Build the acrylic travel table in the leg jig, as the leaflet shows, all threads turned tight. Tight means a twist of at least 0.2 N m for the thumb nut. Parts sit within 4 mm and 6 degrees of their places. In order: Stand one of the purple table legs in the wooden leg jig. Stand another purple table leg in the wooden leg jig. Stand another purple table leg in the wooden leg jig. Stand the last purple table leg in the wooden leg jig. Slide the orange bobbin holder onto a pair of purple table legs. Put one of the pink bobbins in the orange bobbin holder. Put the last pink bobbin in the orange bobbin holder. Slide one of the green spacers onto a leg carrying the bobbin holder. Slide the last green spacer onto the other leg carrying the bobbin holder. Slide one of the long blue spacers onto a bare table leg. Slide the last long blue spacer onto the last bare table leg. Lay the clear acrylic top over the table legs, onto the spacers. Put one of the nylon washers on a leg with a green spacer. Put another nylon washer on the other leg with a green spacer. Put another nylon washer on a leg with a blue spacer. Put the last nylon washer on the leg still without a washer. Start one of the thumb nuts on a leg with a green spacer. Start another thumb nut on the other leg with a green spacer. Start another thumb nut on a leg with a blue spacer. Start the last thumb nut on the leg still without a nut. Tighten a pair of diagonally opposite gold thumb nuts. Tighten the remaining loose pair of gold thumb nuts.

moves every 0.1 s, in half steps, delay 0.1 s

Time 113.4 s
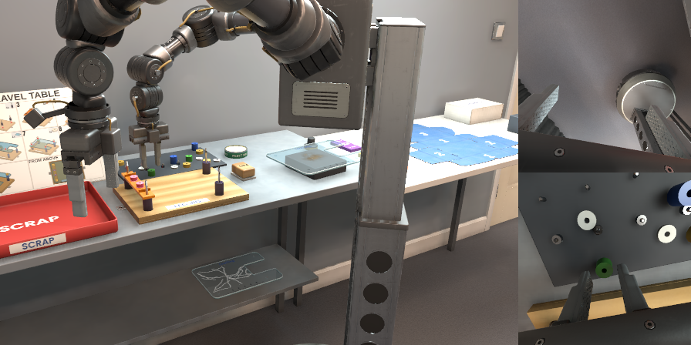C521 R418643624500600500584500554032e456541659 L433592449500600500516500599110e479494419

R500502500
R500514500
R501528497
R501530497
R500522500
R501512502
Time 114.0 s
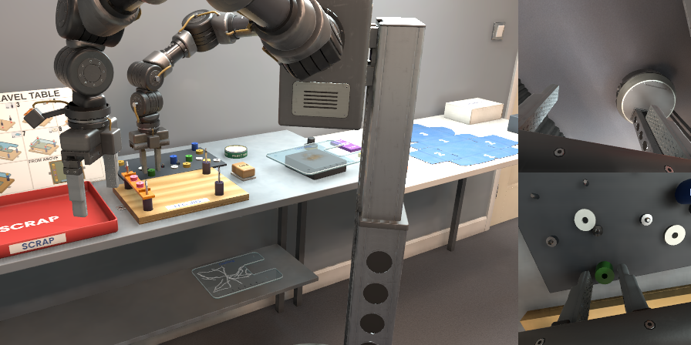C521 R418648623500600500584500554032e456545657 L433592449500600500516500599110e479494419

hold
hold
R500498500500500500485
hold
hold
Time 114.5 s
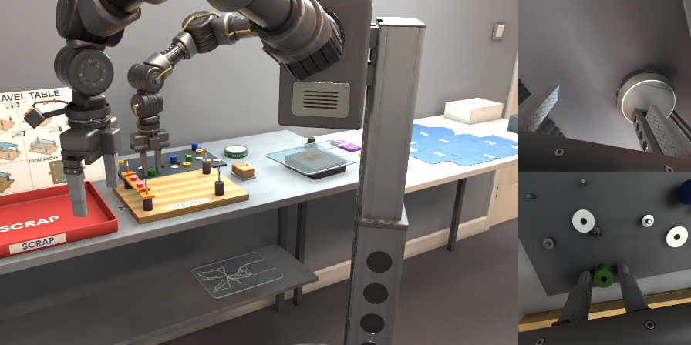C521 R418649624500600500584500554022e456545657 L433592449500600500516500599110e479494419

hold
R500500500
R500500500500500500494
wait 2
R500480496
R497458488
R491440470
R485436450e483456466
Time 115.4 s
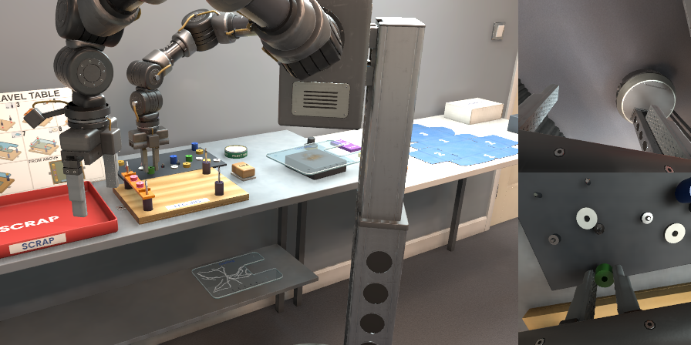C521 R418643622500600500584500554021e455541657 L433592449500600500516500599110e479494419

R479434435500500500500
R477432427
R476434425
R477438427
R479452430
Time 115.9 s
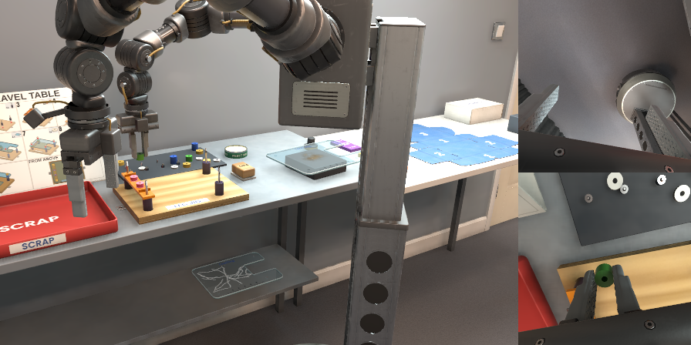C521 R412627605500600500584500553021e451531643 L433592448500600500516500599110e479494419

R482470438
R485492450
R486506464
R493510481
hold
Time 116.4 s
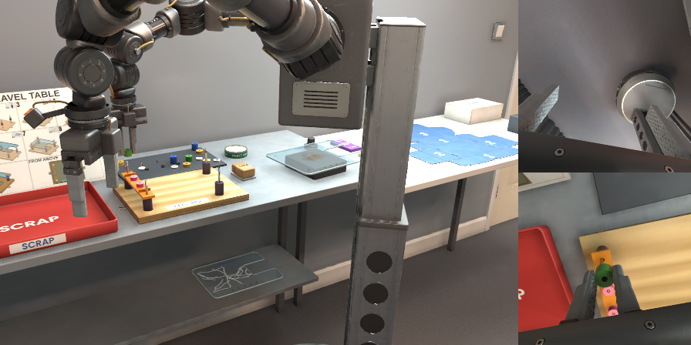C521 R408623592500600500585500553021e449530631 L433592448500600500516500599110e479494419

hold
hold
hold
R500506500
R502514499
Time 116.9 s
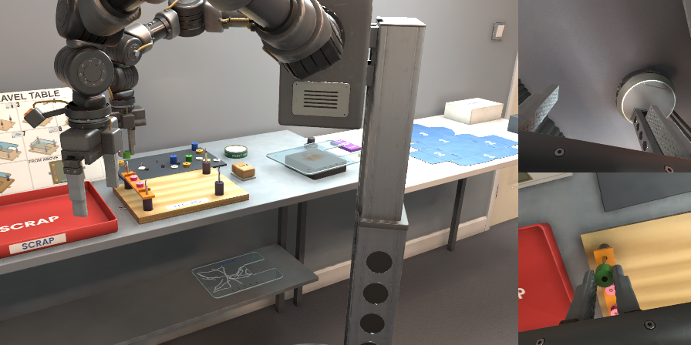C521 R408623592500600500585500553021e449530631 L433592449500600500516500599110e479494419

R502518499
R500520500
R501530502
R501542502
R500546500
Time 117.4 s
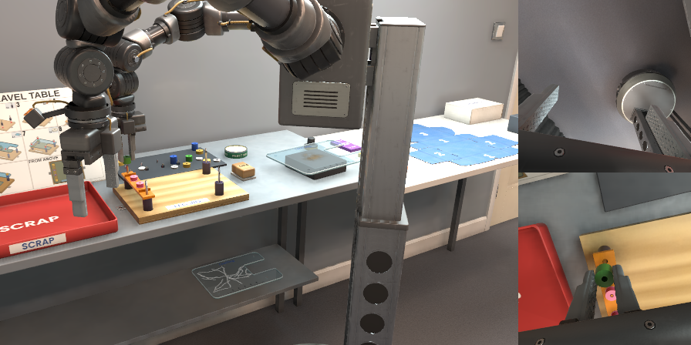C521 R409629592500600500584500554021e449535630 L433592449500600500516500599110e479494419

R500540500
R500522500
hold
hold
hold
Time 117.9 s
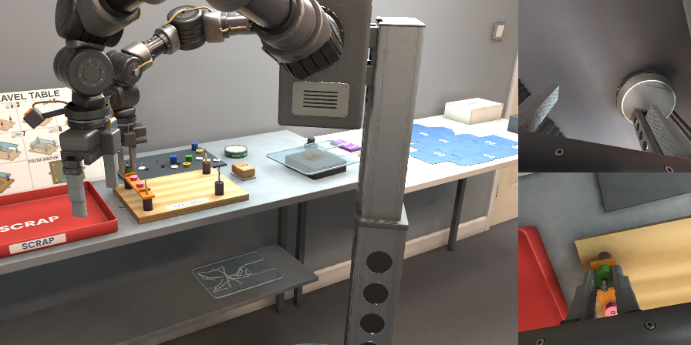C521 R408635592500600500584500553021e449539629 L433592449500600500516500599110e479494419

hold
R500500500500500500510
hold
hold
hold
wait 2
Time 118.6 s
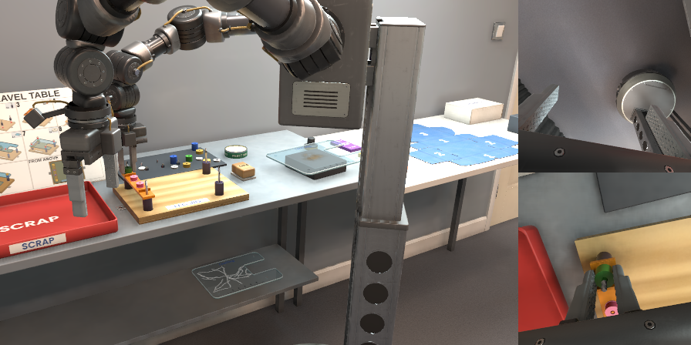C521 R408635592500600500584500553031e449539629 L433592449500600500516500599110e479494419

hold
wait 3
R500472500
R501448502e497458509
R503436508
R510448515
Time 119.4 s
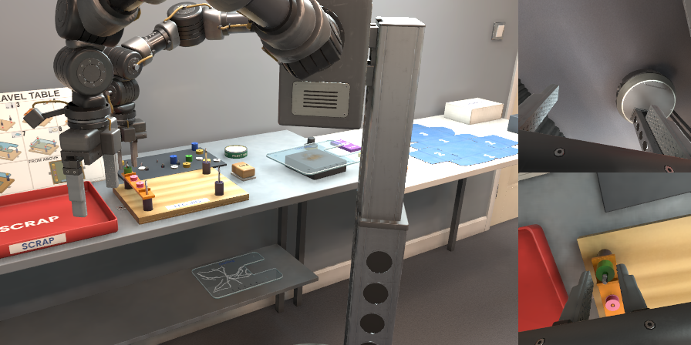C521 R408629592500600500584500554031e449533631 L433592449500600500516500599110e479494419

R512468523
R516490528
R522504545
R533512562
R544520583
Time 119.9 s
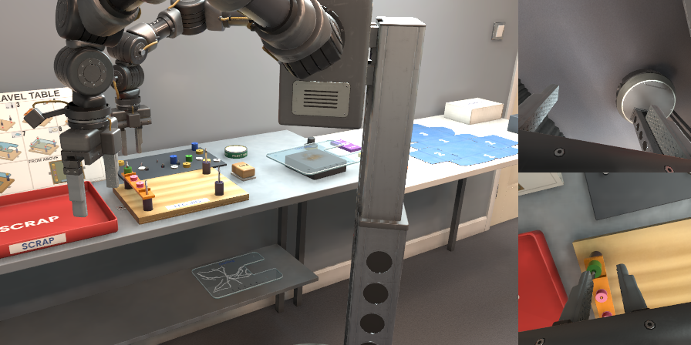C521 R412623598500600500584500554031e450530639 L433592448500600500516500599110e479494419

R551526594
R555530600
R555532600e540510596
R554532599e543506589
R553530597
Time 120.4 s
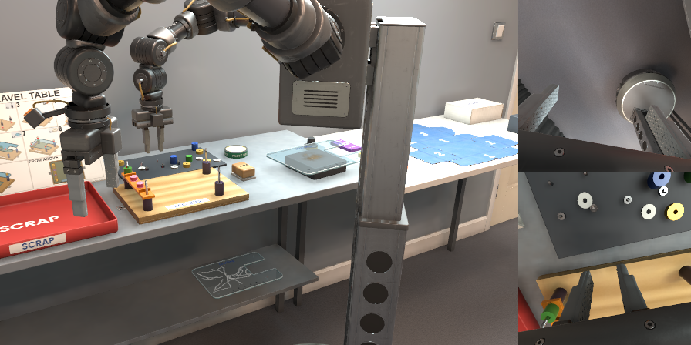C521 R425631624500600500584500554031e460533667 L433592449500600500516500599110e479494419

R552530600
R553530601
R553532601
R551530594
R541530576
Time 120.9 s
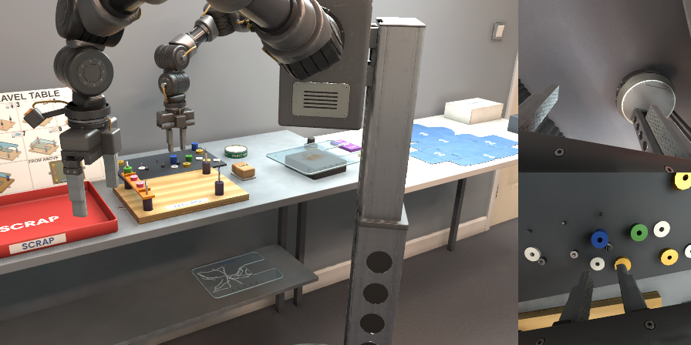C521 R438639649500600500584500554031e475536687 L433592449500600500516500599110e479494419

R528526551e531506530
R515516526e512502511
hold
hold
hold
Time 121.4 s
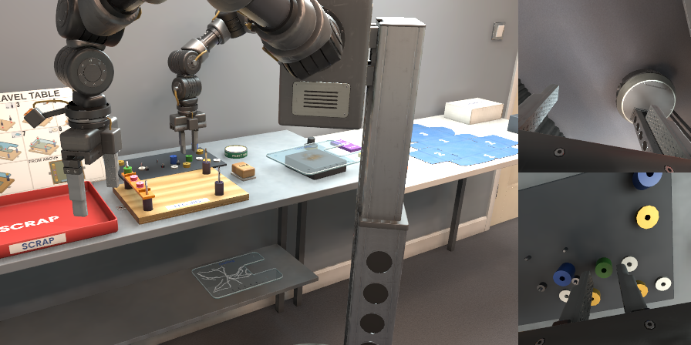C521 R443643658500600500584500554031e479537692 L433592449500600500516500599110e479494419

hold
R500514500
R500528500
R500530500
R499522498
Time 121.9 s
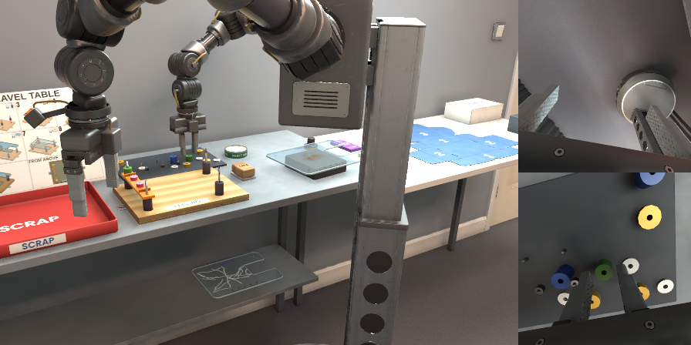C521 R443646658500600500585500553031e479540691 L433592449500600500516500599110e479494419

R499512498
hold
hold
R500500500500500500486
hold
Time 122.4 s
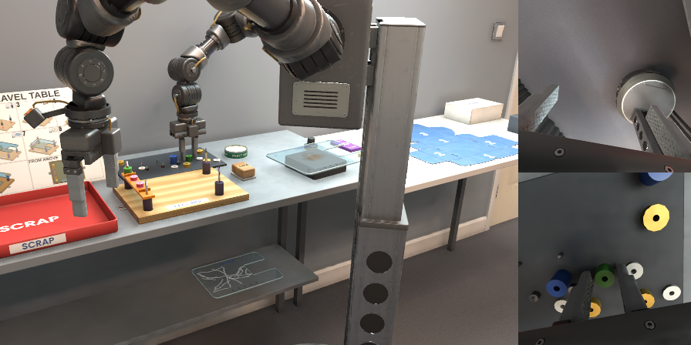C521 R443649658500600500584500553031e478541690 L433592449500600500516500599110e479494419

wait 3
R502500499500500500494
hold
hold
R501500502
hold
R500490500
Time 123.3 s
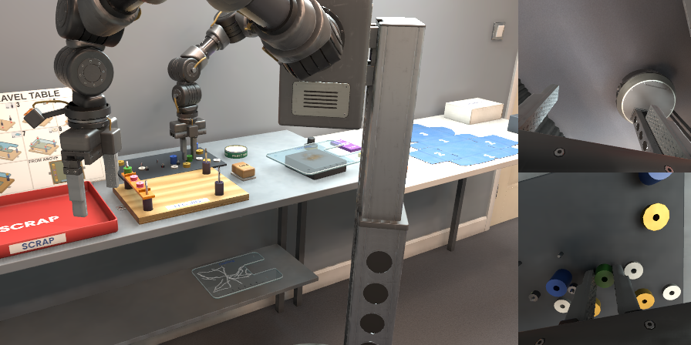C521 R443649658500600500584500554022e478541691 L433592449500600500516500599110e479494419

R499470498
R498460494
R499466487
R497476469
R492480443
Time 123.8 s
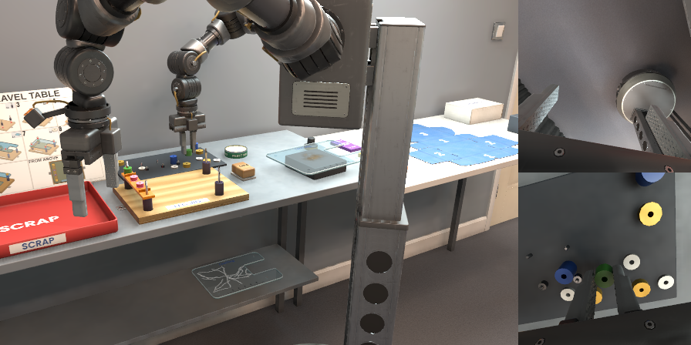C521 R443643657500600500585500553022e479538691 L433592449500600500516500599110e479494419

R487480420
R485478403e447492444
R484476394e443490434
R485474388e444492427
R485476388e445492421
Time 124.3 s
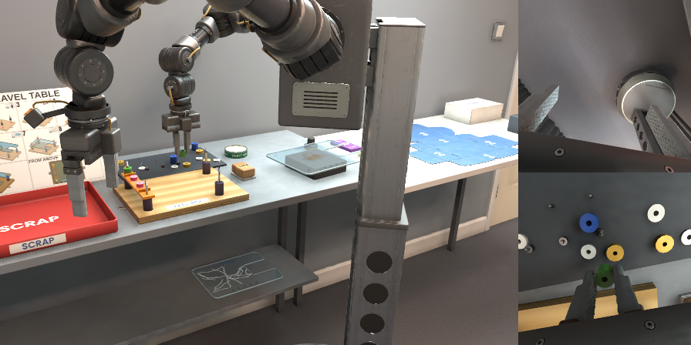C521 R439637634500600500584500553022e466536676 L433592448500600500516500599110e479494419

R485478391e446490416
R485476391
R483472392
R485476391
R485476391
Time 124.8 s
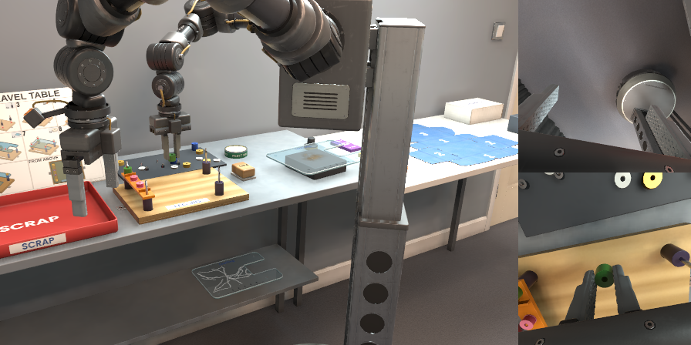C521 R436630606500600500584500553022e454533654 L433592449500600500516500599110e479495419

R484476389
R484476389
R485476391e480482399
R486476390e486466393
R486478393e494470390
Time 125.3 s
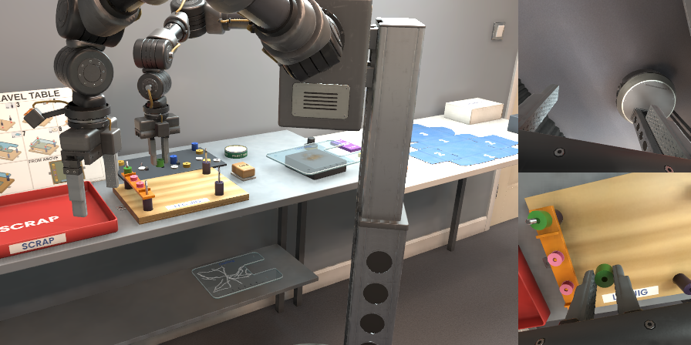C521 R432624579500600500585500553022e449529628 L433592449500600500516500599110e479494419

R485482398e499482398
R488492415
R490502440
R496510467
R499506487
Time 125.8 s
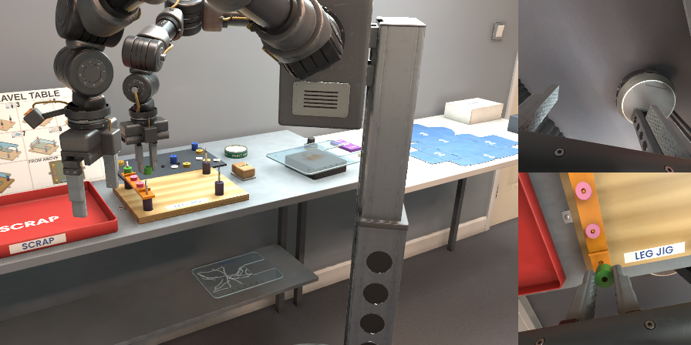C521 R430622558500600501585500553022e449528610 L433592448500600500516500599110e479494419

hold
hold
hold
R500506500
R497512499
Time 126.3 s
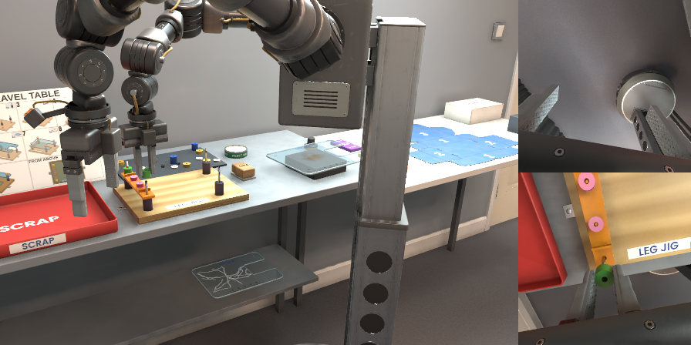C521 R429623556500600500585500553022e450529608 L433592449500600500516500599110e479494419

R498518501
R500520500
R500530500
R500542500
R501544502
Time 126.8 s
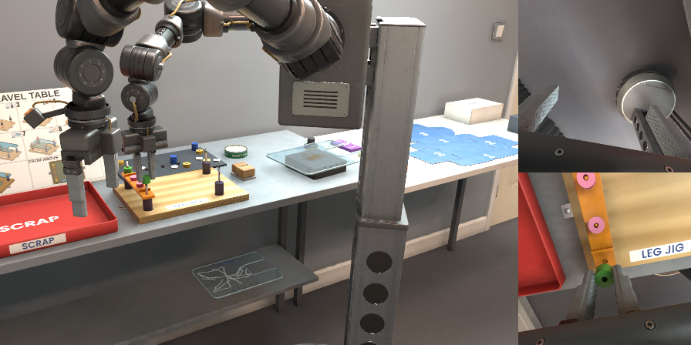C521 R429628556500600500584500554022e450532607 L433592449500600500516500599110e479494419

R501538502
R500522500
hold
hold
hold
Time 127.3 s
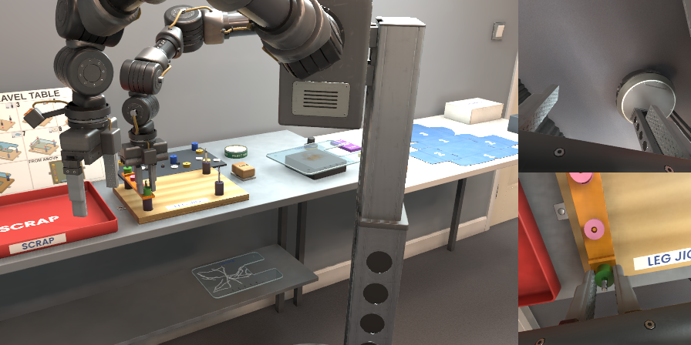C521 R429635556500600500584500553022e450538606 L433592449500600500516500599110e479494419

R500502500500500500510
hold
hold
hold
hold
R501498502
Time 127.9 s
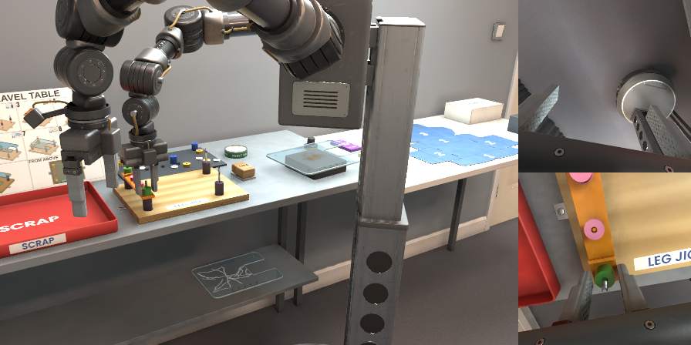C521 R429635556500600500584500554032e450538606 L433592448500600500516500599110e479494419

hold
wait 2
R500474500
R501450502
R500438507
R501448516
